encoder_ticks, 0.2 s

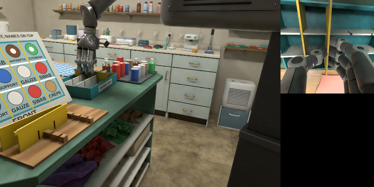R joints 24 75 37 64 -55 65 -124, 731 -20 883, -6 12 -99, -49 86 13, 0, tips 0 -11 175, 30 10 178, 0 10 178, -30 10 178. Torso joints 911. Base. Camera -130 513 1109, 64 -69 -33, -72 -69 5
2319,2905,2474,2779,1425,2791,637,0,0,-11,175,30,10,178,0,10,178,-30,10,178,911,0,0,2048

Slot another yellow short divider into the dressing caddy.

2317,2921,2470,2771,1425,2777,639,0,0,15,160,30,-4,171,0,-7,170,-30,-5,171,911,0,0,2048
